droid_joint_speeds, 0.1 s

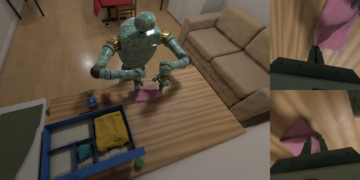R joints 110 39 -94 118 -124 99 161, 491 -122 781, 3 7 -100, -93 37 0, 24. L joints 102 16 -69 94 117 -129 29, 591 34 863, 23 -4 -97, -97 -1 -23, 3. Torso joints 134. Base. Camera 1031 -356 1677, -51 20 -84, 31 95 4

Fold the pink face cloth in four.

[0.01, 0.01, 0.01, -0.03, 0.03, 0.01, -0.06, 0.85, 0.00, 0.00, 0.00, 0.00, 0.00, 0.00, 0.00, 0.97, 0.000, 0.000, 0.000, 0.00]
